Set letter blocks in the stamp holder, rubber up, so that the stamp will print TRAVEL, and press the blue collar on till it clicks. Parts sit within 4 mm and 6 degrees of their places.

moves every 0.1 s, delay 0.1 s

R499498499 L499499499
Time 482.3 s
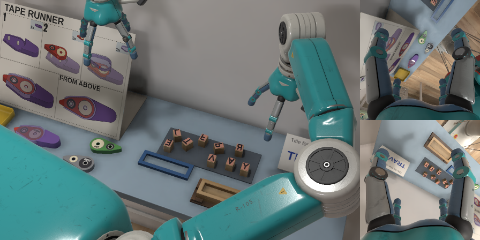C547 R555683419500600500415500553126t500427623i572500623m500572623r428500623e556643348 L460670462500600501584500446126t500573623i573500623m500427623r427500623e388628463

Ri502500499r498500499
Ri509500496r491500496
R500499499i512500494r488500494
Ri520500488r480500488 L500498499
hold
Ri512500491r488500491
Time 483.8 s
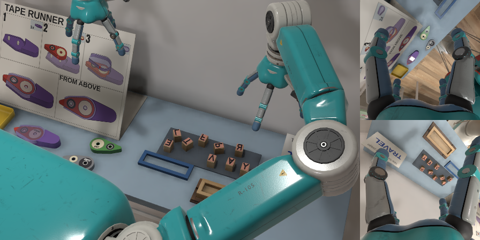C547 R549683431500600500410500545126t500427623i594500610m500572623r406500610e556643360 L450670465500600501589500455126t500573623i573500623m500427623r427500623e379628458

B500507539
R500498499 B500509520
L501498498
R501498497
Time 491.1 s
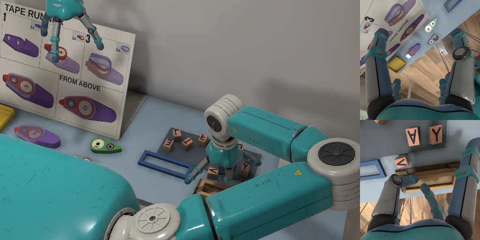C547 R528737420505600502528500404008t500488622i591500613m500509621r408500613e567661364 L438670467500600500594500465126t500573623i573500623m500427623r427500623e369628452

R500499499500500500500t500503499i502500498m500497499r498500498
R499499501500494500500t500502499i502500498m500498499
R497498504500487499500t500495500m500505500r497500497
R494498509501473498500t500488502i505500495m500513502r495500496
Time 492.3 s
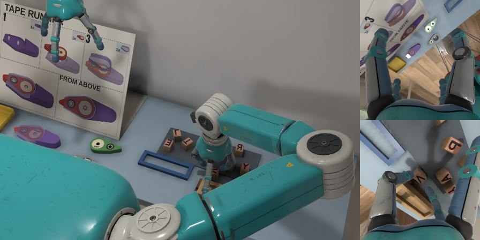C547 R522742430503599510597500476034t500476623i593500611m500524623r404500609e564665372 L438670467500600500594500465126t500573623i573500623m500427623r427500623e368628452

hold
hold
R500502499i503500497
R500506499500501501500
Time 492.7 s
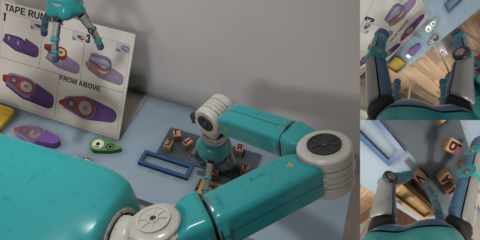C547 R522742430503599511597500476034t500476623i594500610m500524623r404500609e564665371 L438670467500600500594500465126t500573623i573500623m500427623r427500623e369628452

R500509499
R500510499i503500497
R500509499
R500506500
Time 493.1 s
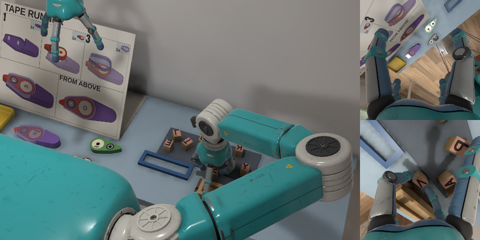C547 R522747430502599510597501475034t500476623i594500611m500524623r404500609e564668372 L438670467500600500594500465126t500573623i573500623m500427623r427500623e369628452

R500503500
hold
hold
Rt500502500i502500498m500498500
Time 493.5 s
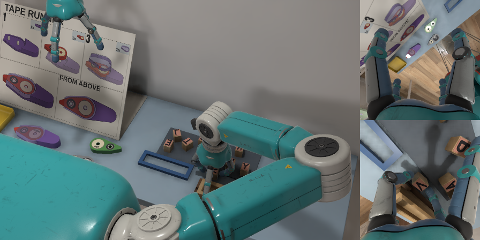C547 R522748430502599510597501475034t500476623i594500611m500524623r404500609e564669372 L438670467500600500594500465126t500573623i573500623m500427623r427500623e369628452

Rt500505500m500495500
Rt500505500
Rt500505500m500495500
Rt500502499m500497499
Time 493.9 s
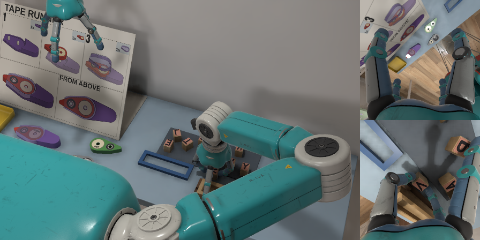C547 R522748430502599510597501475025t500481623i593500611m500519623r404500609e564669372 L438670467500600500594500465126t500573623i573500623m500427623r427500623e369628452

Rt500506498i501500499m500492497r502500502
Ri498500502r504500504
R500498499i497500503r506500505
R500497499i497500503m500492497r505500504
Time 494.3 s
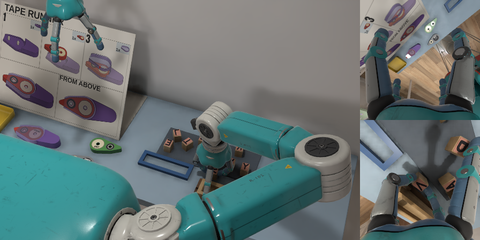C547 R522748430502599510597501475022t500483623i592500612m500518623r406500611e564669372 L438670467500600500594500465126t500573623i573500623m500427623r427500623e369628452

R501491497500495499500i497500502r505500504
R502483494500487499500
R505476487500473500500
R507473481500459501500
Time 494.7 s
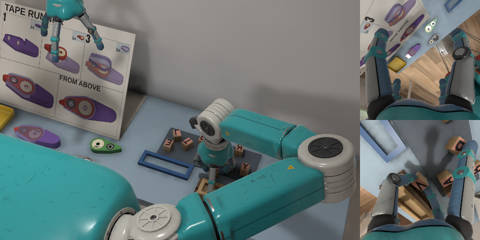C547 R523742427501599510600500496022t500482623i586500617m500518623r411500615e566665368 L438670467500600500594500465126t500573623i573500623m500427623r427500623e369628452

R509479477500450500500
R510490476500447500500e506491473
R510497476499447500500e505494476
R510499477499448500500e504496479
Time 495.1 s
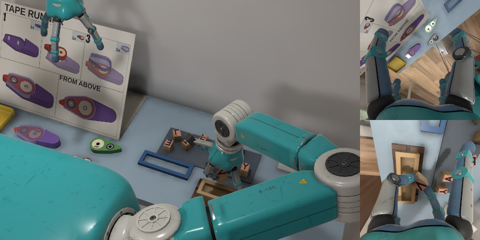C547 R527736418494599509581500559022t500482623i585500618m500518623r412500615e568661358 L438670467500600500594500465126t500573623i573500623m500427623r427500623e369628452

R507499481500459500500
R505499487500472500500
R502499494500485500500
R501499498
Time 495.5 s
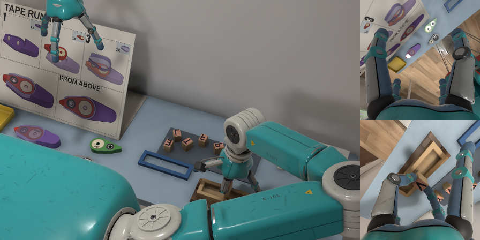C547 R530736411490599504539500592022t500482623i585500618m500518623r412500615e570660350 L438670467500600500594500465126t500573623i573500623m500427623r427500623e368628452

hold
hold
R499502499499500500500
R499505498
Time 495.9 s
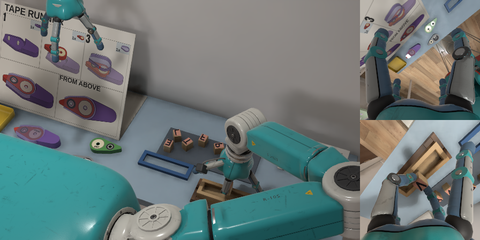C547 R530737411490599503537501593022t500482623i585500618m500518623r412500615e570660350 L438670467500600500594500465126t500573623i573500623m500427623r427500623e368628452

R500507498
R500507499
R499506499
R499506499
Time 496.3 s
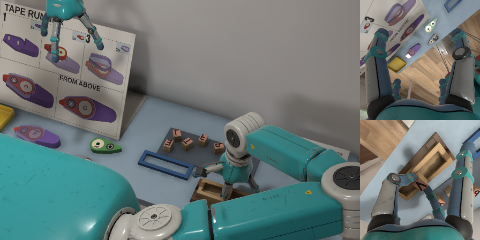C547 R530740411490599503537501593022t500482623i585500618m500518623r412500615e570661351 L438670467500600500594500465126t500573623i573500623m500427623r427500623e368628452

R500505499
R500505499
hold
hold
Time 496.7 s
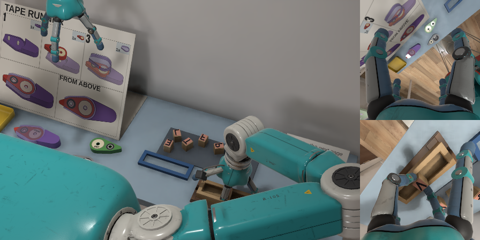C547 R530743411490599503537501593022t500482623i585500618m500518623r412500615e570663352 L438670467500600500594500465126t500573623i573500623m500427623r427500623e368628452

hold
R500499499t500503499i502500499m500497499
R500500499t500501500i501500500m500499500
Rt500498500m500501500
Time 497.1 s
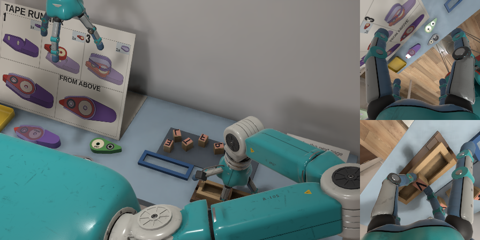C547 R530743411490599503537501593023t500482623i585500617m500518623r412500615e570663352 L438670467500600500594500465126t500573623i573500623m500427623r427500623e368628452

R499498500t500497500m500503500
R499497500t500496500m500504500
R500497500t500496500m500504500
R500497499i506500496r497500497
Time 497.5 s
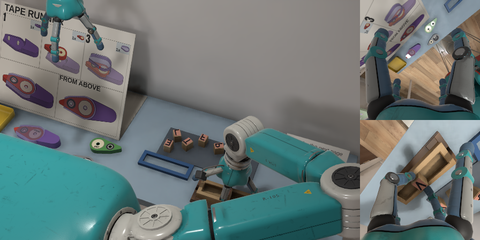C547 R530743411490599503537501593029t500479624i584500618m500521623r412500615e570663352 L438670467500600500594500465126t500573623i573500623m500427623r427500623e368628452

R500495499i505500497r495500496
R500490499i509500493r494500495
R499486500i505500496r494500495
R496488505500502499500i506500495
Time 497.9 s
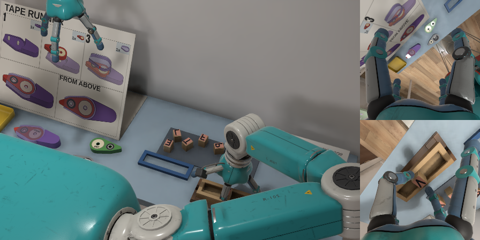C547 R530739411490599503537501593033t500477623i591500613m500523623r407500611e570661351 L438670467500600500594500465126t500573623i573500623m500427623r427500623e368628452

R492492513500504499500i505500495
R486495525499508498500
R480498535499512497500i503500497r499500499e489502543
R476499541499513497500
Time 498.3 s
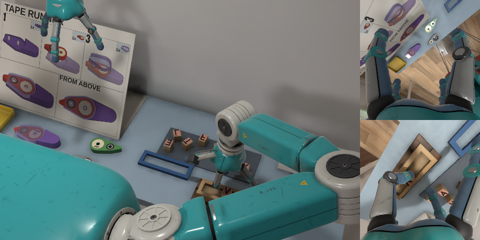C547 R524737421493600503548501588033t500477623i595500609m500523623r404500609e567662363 L438670467500600500594500465126t500573623i573500623m500427623r427500623e368628452

R475499543499514497500i501500500
R475498543499514498500
R475498543499514498500
R476499541499514497500
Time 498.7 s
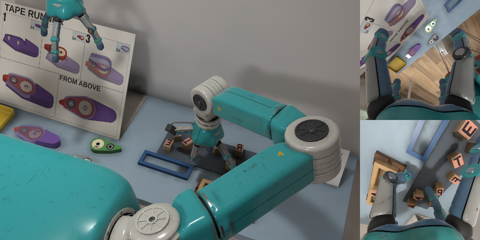C547 R515737438497600501563501578033t500477623i597500608m500523623r404500608e560664379 L438670467500600500594500465126t500573623i573500623m500427623r427500623e369628452

R478500538499513497500
R483503528499509498500
R489506517500505499500
R495505507
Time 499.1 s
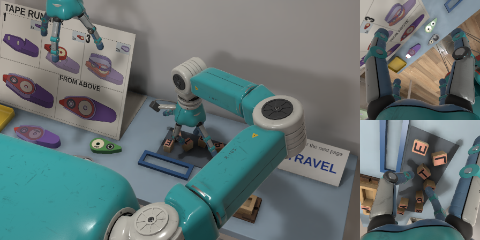C547 R506739452500600499575500566033t500477623i596500609m500523623r404500608e548667395 L438670467500600500594500465126t500573623i573500623m500427623r427500623e369628452

R499502502501501500500
hold
hold
R500503499500501500500
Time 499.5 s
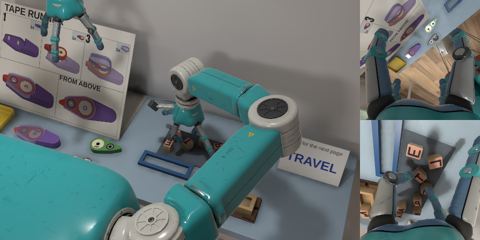C547 R506740454500600500576500565033t500477623i596500609m500523623r404500608e546668397 L438670467500600500594500465126t500573623i573500623m500427623r427500623e369628452

R500508499500502500500
R500511500
R500511500
R500509499
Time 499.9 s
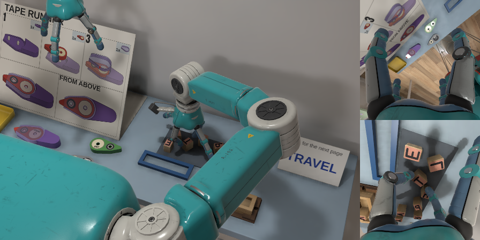C547 R506744454500600500577500563033t500477623i596500609m500523623r404500608e546670397 L438670467500600500594500465126t500573623i573500623m500427623r427500623e369628452

R500505499
hold
hold
R499499499
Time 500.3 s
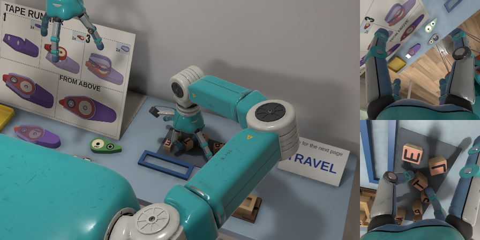C547 R506747454500600500577500564033t500477623i596500609m500523623r404500608e546672397 L438670467500600500594500465126t500573623i573500623m500427623r427500623e369628452

hold
hold
hold
Rt500506500m500495500
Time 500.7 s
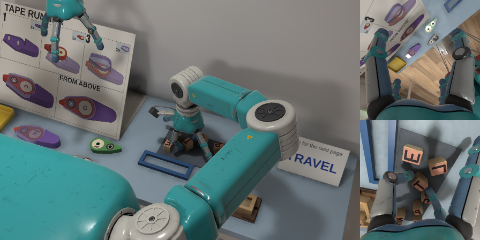C547 R506747454500600500577500564033t500477623i596500609m500523623r404500608e546672397 L438670467500600500594500465126t500573623i573500623m500427623r427500623e369628452

hold
Rt500506500m500494500
Rt500503499m500496499
Rt500506497i498500501m500492496r503500503
Ri496500504m500492496r505500504
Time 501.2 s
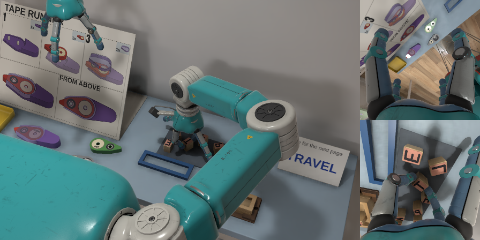C547 R506747454500600500577500564024t500482624i596500609m500519624r404500608e546672397 L438670467500600500594500465126t500573623i573500623m500427623r427500623e369628452

Rt500506498i495500504m500491497r505500504
R500498499i495500504m500492497r505500504
R501492499500501500500i495500504r505500504
R501484498500503500500i495500504r505500504
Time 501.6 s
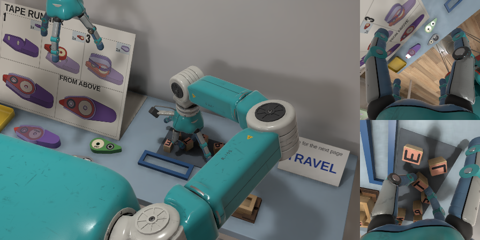C547 R506746454500600500577500563022t500483623i591500613m500518623r409500613e546671397 L438670467500600500594500465126t500573623i573500623m500427623r427500623e369628452

R504474493500511500500i495500504r506500504
R510465485500522500500t500506497i497500502r503500502e513476485 Le500499500
R516469477500534500500i500500499r502500501e517475478
R520482471500544500500r502500501
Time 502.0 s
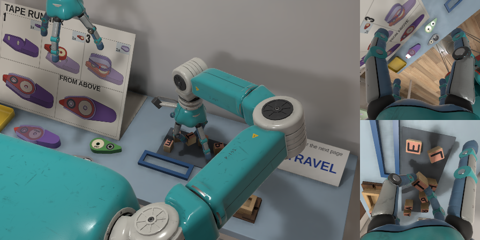C547 R509735450500600500590500543022t500483623i586500617m500518623r415500617e551663391 L438670467500600500594500465126t500573623i573500623m500427623r427500623e369628452

R522493469500549500500
R523497468500551500500r503500501
R522499468500551500500
R522499468500550500500
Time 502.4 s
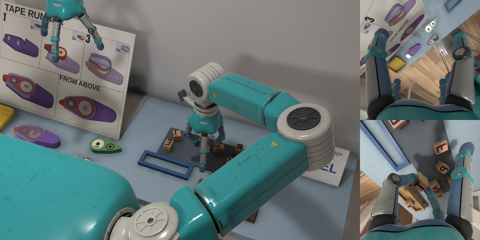C547 R518732438500600500598500481022t500483623i584500618m500518623r417500618e558660381 L438670467500600500594500465126t500573623i573500623m500427623r427500623e369628452

R523499468500550501500e515492466
R523498468500550501500
R522498468500551500500
R522499468499550500500
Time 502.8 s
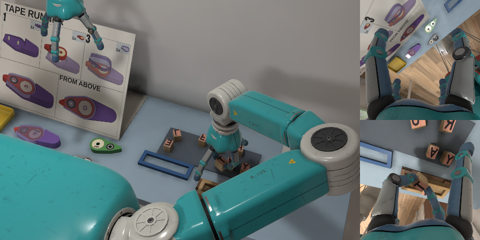C547 R529732423500600500551500414022t500483623i584500618m500518623r419500618e566656362 L438670467500600500594500465126t500573623i573500623m500427623r427500623e369628452

R522499469500550500500
R521499470500548500500
R518501474499540500500e503495472
R512505483499527500500
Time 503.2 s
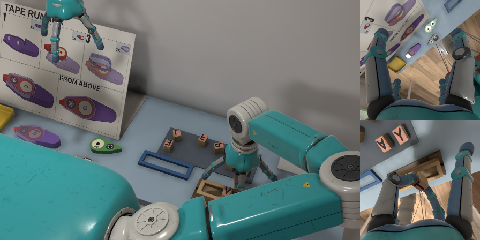C547 R538733410500600500481500402022t500483623i584500618m500518623r419500618e569655347 L438670467500600500594500465126t500573623i573500623m500427623r427500623e369628452

R506506491500515500500
R502504496500506500500
hold
hold
